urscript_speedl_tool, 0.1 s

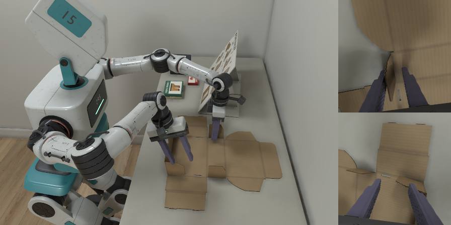R 19 798 810, 32 95 -4, -94 33 12, 59. L 166 868 1022, -6 100 1, -13 0 -99, 32. Base. Camera 893, -2 59 81, 100 3 0

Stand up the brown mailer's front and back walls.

speedl(in_tool([-0.008, -0.023, 0.017, 0.00, 0.00, 0.00]), a=5) # right
rq_move(136) # right
speedl(in_tool([0.000, 0.000, 0.000, 0.00, 0.00, 0.00]), a=5) # left
rq_move(191) # left
set_base([0.000, 0.000, 0.00])
